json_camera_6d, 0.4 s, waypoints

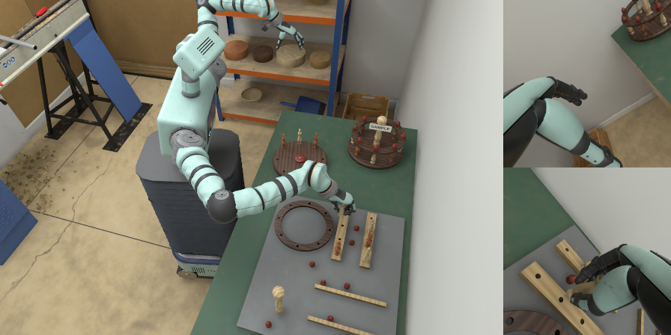R 296 141 1231, 8 67 74, 96 13 -23, 11, tips 13 28 104, 20 50 105, 5 53 105. L 161 -514 1592, 8 66 75, -99 -3 13, 81, tips 13 10 103, 18 -89 104, 3 -90 105. Base. Camera 2014, -8 -66 -75
{"right": {"position": [0.296, 0.141, 1.231], "rotation": [0.252, -0.734, 0.630, 0.964, 0.134, -0.230], "gripper": 0.011, "thumb": [0.013, 0.028, 0.104], "index": [0.020, 0.050, 0.105], "middle": [0.005, 0.053, 0.105]}, "left": {"position": [0.161, -0.514, 1.592], "rotation": [-0.102, 0.753, -0.650, -0.992, -0.025, 0.127], "gripper": 0.081, "thumb": [0.013, 0.010, 0.103], "index": [0.018, -0.089, 0.104], "middle": [0.003, -0.090, 0.105]}, "base": [0.000, 0.000, 0.000]}

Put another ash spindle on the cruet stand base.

{"right": {"position": [0.211, 0.039, 1.317], "rotation": [0.418, -0.702, 0.577, 0.905, 0.264, -0.335], "gripper": 0.000, "thumb": [0.014, 0.040, 0.100], "index": [0.019, 0.045, 0.103], "middle": [0.005, 0.047, 0.103]}, "left": {"position": [0.160, -0.514, 1.593], "rotation": [-0.103, 0.752, -0.651, -0.992, -0.025, 0.127], "gripper": 0.081, "thumb": [0.013, 0.010, 0.103], "index": [0.018, -0.089, 0.104], "middle": [0.003, -0.090, 0.105]}, "base": [0.000, 0.000, 0.000]}
